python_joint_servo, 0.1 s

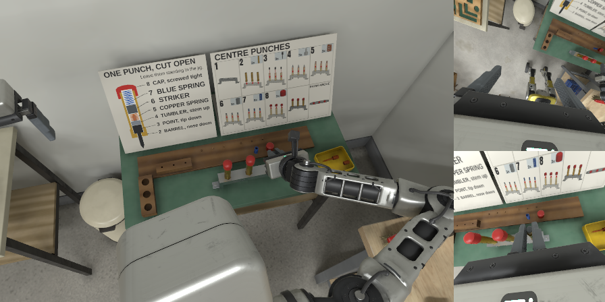R joints 70 72 -87 127 32 -60 -108, 477 -278 165, 71 -1 -71, -2 -100 0, 12. L joints 145 23 -129 50 -45 113 -161, 472 254 540, 0 0 -100, 0 -100 0, 110. Torso joints 467. Base. Camera 102 -10 1024, 44 -14 -89, -31 -95 0
right.servo_j([1.220, 1.257, -1.519, 2.212, 0.563, -1.053, -1.885])
right.gripper.move(0.012)
left.servo_j([2.526, 0.400, -2.255, 0.870, -0.783, 1.975, -2.815])
left.gripper.move(0.110)
torso.move(0.467)
base.move(0.000, 0.000, 0.000)

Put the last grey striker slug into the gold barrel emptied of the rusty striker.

right.servo_j([1.218, 1.255, -1.520, 2.211, 0.562, -1.053, -1.885])
right.gripper.move(0.008)
